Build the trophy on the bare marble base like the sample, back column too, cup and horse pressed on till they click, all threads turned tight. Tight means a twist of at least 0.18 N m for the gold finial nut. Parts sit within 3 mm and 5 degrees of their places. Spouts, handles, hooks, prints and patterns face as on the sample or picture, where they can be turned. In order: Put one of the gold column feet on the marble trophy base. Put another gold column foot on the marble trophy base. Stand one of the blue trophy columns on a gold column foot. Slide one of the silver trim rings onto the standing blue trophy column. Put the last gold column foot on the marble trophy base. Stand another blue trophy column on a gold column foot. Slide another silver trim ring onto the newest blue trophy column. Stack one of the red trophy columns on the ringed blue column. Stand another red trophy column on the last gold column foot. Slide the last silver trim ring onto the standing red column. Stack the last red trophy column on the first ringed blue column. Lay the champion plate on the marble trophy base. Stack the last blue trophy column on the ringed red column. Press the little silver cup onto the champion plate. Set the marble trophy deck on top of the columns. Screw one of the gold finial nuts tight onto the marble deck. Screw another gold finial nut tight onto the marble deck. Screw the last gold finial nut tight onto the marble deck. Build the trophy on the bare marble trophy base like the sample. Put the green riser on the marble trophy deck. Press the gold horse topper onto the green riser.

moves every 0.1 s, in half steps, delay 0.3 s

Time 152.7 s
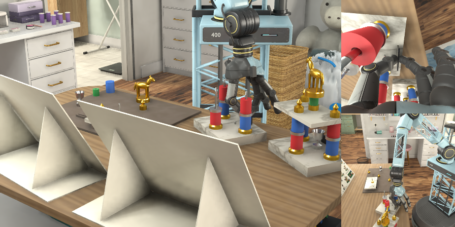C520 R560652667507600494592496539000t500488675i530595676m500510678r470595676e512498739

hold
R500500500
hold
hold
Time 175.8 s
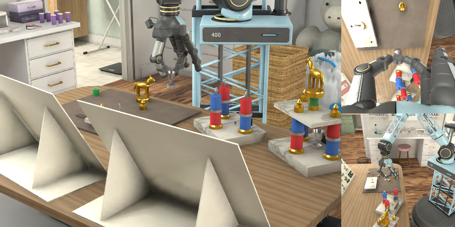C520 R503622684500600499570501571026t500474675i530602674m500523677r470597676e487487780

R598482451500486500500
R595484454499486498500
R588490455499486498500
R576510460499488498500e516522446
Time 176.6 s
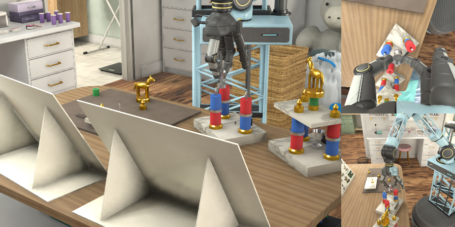C520 R541618665501600500555500583026t500474675i530602674m500523677r470597676e499490758

R518562490
R509554495
R503546500
R501536502
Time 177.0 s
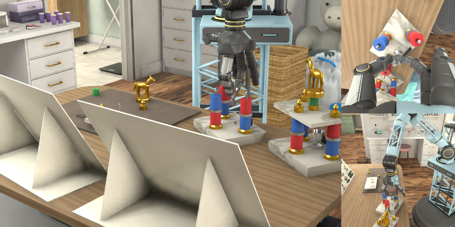C520 R549631661500600500551500586026t500474675i530602674m500523677r470597676e500498747

R500526500
R500514500
hold
hold
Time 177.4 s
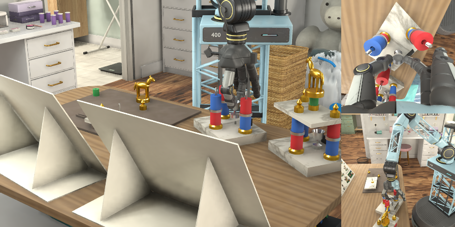C520 R550641661500600499551501586026t500474675i530602674m500523677r470597676e501502742

hold
hold
R501506504502498499500
R504514507
R502518506502500499500
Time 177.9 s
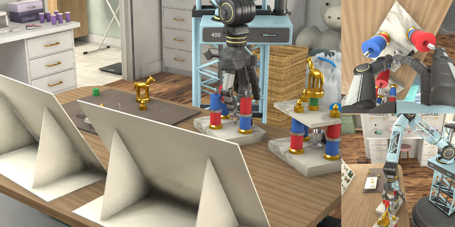C520 R550642661500600499551501586026t500474675i530602674m500523677r470597676e501503741

R503516503
hold
R500504500
hold
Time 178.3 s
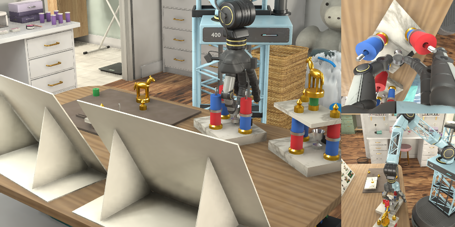C520 R551644662501600500551499586026t500474675i530602674m500523677r470597676e500504740

hold
R500506500
R500512500
R500518500
R498522501
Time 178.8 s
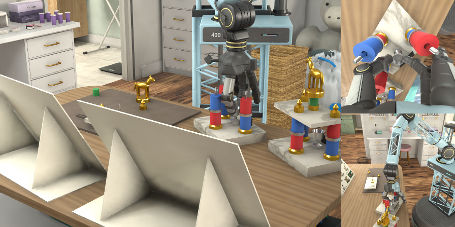C520 R551645662501600500551499586026t500474675i530602674m500523677r470597676e500505739

R498528501
R498532501
R500532503
R500532503
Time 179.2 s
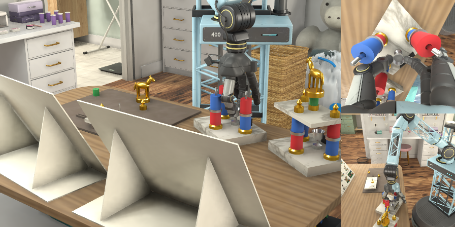C520 R551647662501600499551500586025t500475674i530602674m500523677r470597676e500505739

hold
Rm500448471r500499500
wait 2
R500520503r500498500
R500512503
R498504501
R498498501
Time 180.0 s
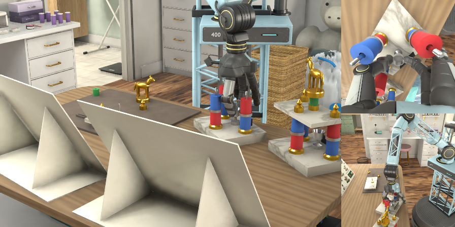C520 R551647662501600499551500586025t500475674i530602674m500523676r470596676e500506738

R498496501
hold
hold
R500500500t500518493i500503498m500471488
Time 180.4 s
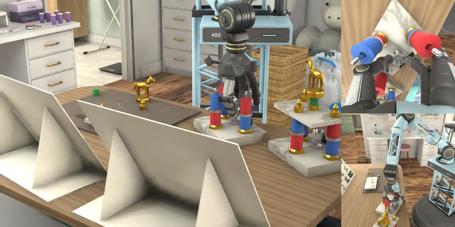C520 R551647662501600500551499586025t500475674i530602674m500523676r470594676e500505739

Rt500501500i500501500m500499500
Rt500499500m500500501
Ri500501499
Rt500500499m500499499
Rt500499500m500500499r500502499
Rt500496500i500505497m500505499r500506498
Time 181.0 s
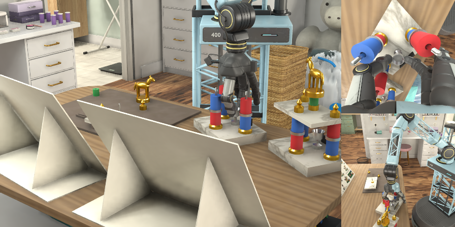C520 R551646662501600500551499586030t500472675i530602674m500525678r470594676e500505739

Rt500495500r500505498
R500490500t500496500i500505497m500504500r500505498
R500476500i500511493m500502501r500514492e492492512
R500452500t500499501i500513490r500516490
R498436501i500512491m500501501r500516489
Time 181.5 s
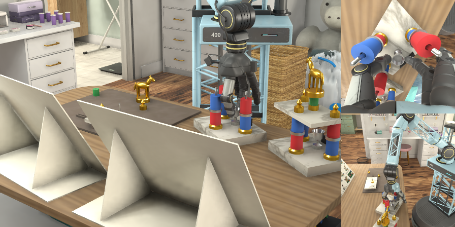C520 R551646662501600500551499586035t500470675i530604673m500528677r470598675e500505739

R500430500i500510492r500513490
R501436502i500507494r500509493
R500454500r500506495
R500472500
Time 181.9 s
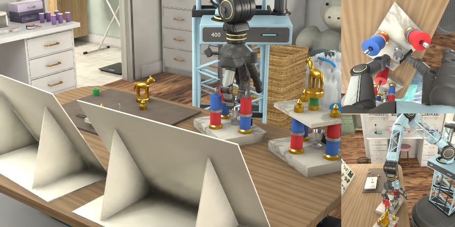C520 R550638662501600500551500586041t500467675i530617663m500531678r470614665e500501743

R500488500i500504496r500502498
R500496500
hold
Ri500503497
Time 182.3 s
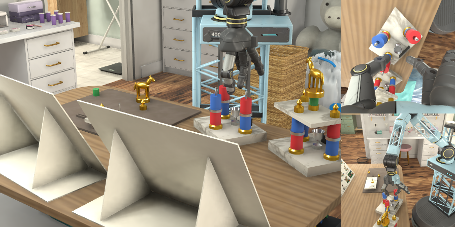C520 R550628662501600500551500586042t500467676i530621660m500532678r470623658e501496748

Rt500499500i500505496
Rt500491503i500500499m500509502r500496504
Rt500472506i500489508m500523504r500485512
Rt500454504i500475517m500543503r500474518
Rt500451498i500472517m500544499r500471517
